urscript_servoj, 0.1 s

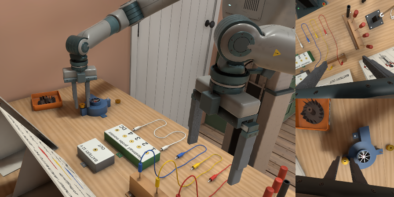R joints 59 24 -73 60 63 -78 -50, 711 -227 854, 0 0 -100, -100 9 0, 36. L joints 50 57 -48 100 70 -99 33, 579 428 1036, 0 0 -100, 0 100 0, 128. Torso joints 886. Base. Camera 915 746 1396, -42 -78 -46, -89 45 5
servoj([1.0211, 0.4206, -1.2784, 1.0430, 1.1076, -1.3621, -0.8801]) # right
rq_move(183) # right
servoj([0.8676, 0.9938, -0.8406, 1.7396, 1.2292, -1.7322, 0.5813]) # left
rq_move(0) # left
set_torso([0.886])
set_base([0.000, 0.000, 0.0000])

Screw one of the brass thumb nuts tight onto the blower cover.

servoj([1.0487, 0.4298, -1.3451, 1.0466, 1.1550, -1.3309, -1.5222]) # right
set_base([0.000, 0.000, -0.0002])
